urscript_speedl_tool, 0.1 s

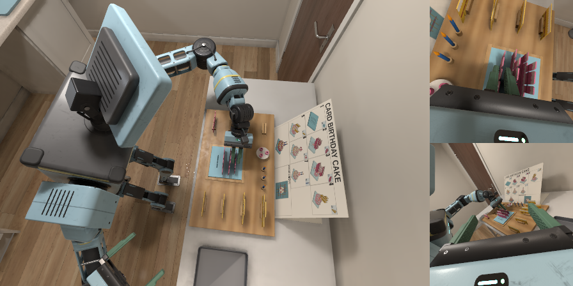R -197 599 -48, 73 7 68, 66 22 -72, 110. L 67 824 292, -8 76 -64, -99 -1 12, 13. Base. Camera 898, -2 91 41, 100 3 0

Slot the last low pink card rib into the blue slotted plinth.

speedl(in_tool([0.000, 0.000, 0.000, 0.00, 0.00, 0.00]), a=5) # right
rq_move(0) # right
speedl(in_tool([0.087, 0.021, -0.150, 0.00, 0.00, 0.00]), a=5) # left
rq_move(225) # left
set_base([0.000, 0.000, 0.00])
